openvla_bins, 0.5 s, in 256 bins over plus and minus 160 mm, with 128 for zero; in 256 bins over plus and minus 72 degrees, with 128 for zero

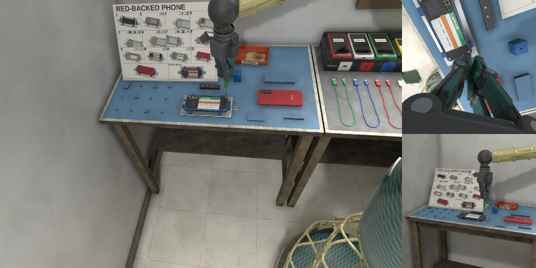R 85 -212 913, 10 58 81, 71 -61 35, 6. Base. Camera 1585, -9 -59 -81

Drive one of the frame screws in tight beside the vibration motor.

129 128 128 119 70 49 0 128 128 128
